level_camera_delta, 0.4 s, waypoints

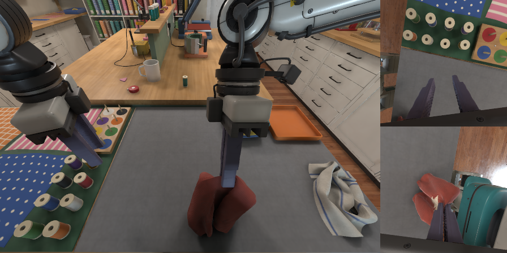R 73 272 122, 0 90 -43, 2 -43 -90, 4. L -227 286 193, 0 100 0, -36 0 93, 41. Base. Head 0 46. Camera 1257, 0 72 70, 100 0 0

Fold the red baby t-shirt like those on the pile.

R500527534500500500496 L500500500 B500500500 E500501
